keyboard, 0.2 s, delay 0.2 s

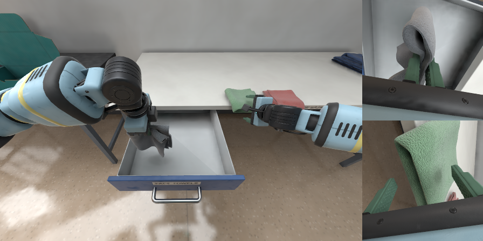R 316 378 452, -2 53 85, 0 -85 53, 95. L -113 325 271, 0 98 22, -2 -22 98, 11. Base. Head 0 46. Camera 1184, 0 72 70, 100 0 0

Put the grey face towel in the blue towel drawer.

R> w9 L> d1 f7 s15 k1 x5
